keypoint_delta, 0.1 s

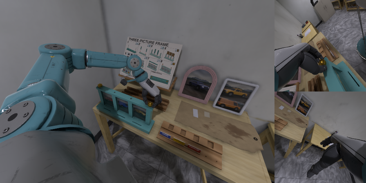R 468 321 -133, 0 100 0, 77 0 64, 96, tips 15 -12 123, 21 106 124, 4 106 125. L 67 412 402, -1 100 1, -90 -1 44, 21, tips 16 -29 124, 21 -65 126, 4 -65 125. Base. Head 51 39. Camera 604, 0 63 77, 100 0 0

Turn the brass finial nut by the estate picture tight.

R500500500t500500500i500500500m500500500 L501500502522500501479500495t500492498i500508498m500502500
